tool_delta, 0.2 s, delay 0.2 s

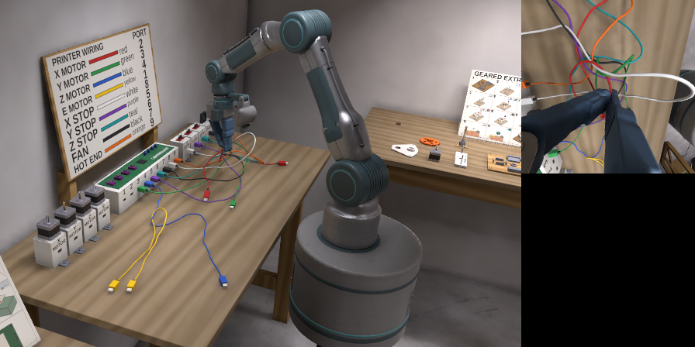R -59 727 1693, 12 99 -10, 74 -15 -65, 0. Base. Camera 1701, 3 43 90, 100 -7 0

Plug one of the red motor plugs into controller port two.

R497501482499500500501 B500500500
